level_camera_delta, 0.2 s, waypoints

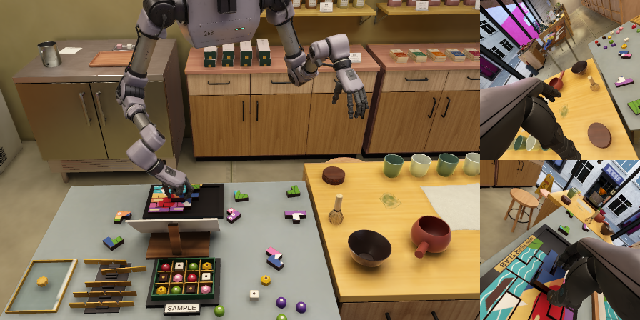R -238 905 1082, 0 100 0, 100 0 2, 45, tips 15 16 124, 23 76 125, 5 77 125, -12 42 56, -28 39 51. L 370 642 1248, 0 100 0, -40 0 92, 96, tips 15 12 123, 26 -105 124, 5 -106 125, -16 -106 122, -40 -102 103. Base. Camera 953, -1 57 82, 100 1 0

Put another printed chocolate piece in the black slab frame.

R500500500500501500485t501510499i500495499m500495499r500499500l500500500 L500500500 B500500500
